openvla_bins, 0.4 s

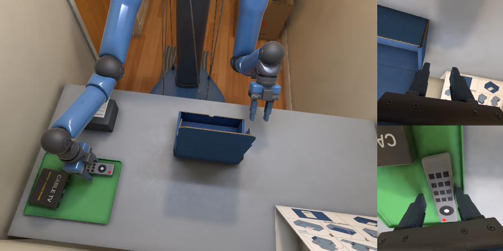R -350 154 867, 8 50 86, 11 -87 49, 58. L 254 -31 873, -5 90 43, 100 4 3, 40. Base. Camera 896, 5 -41 -91

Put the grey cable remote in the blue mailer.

128 130 131 128 128 128 92 128 128 128 128 128 128 109 128 128 128
